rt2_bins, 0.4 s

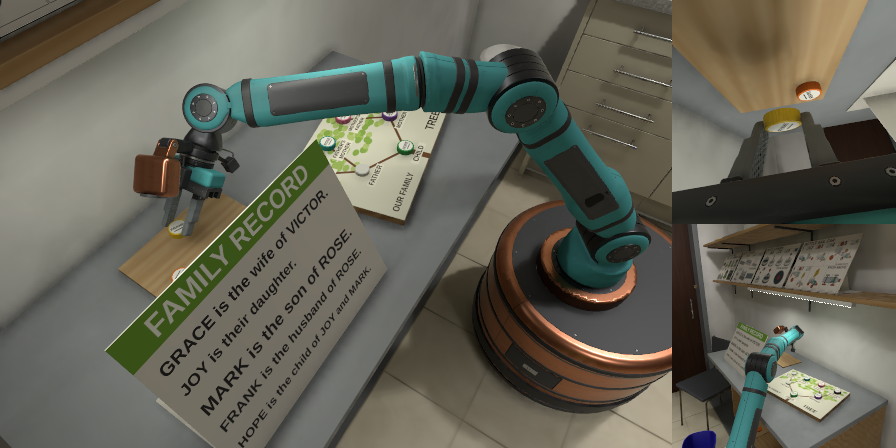R 1078 156 83, 37 62 -70, -86 51 -1, 37. Base. Camera 782 695 763, 0 -61 -79, -100 3 -2

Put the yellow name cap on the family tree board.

0 69 85 133 129 128 158 193 128 128 128
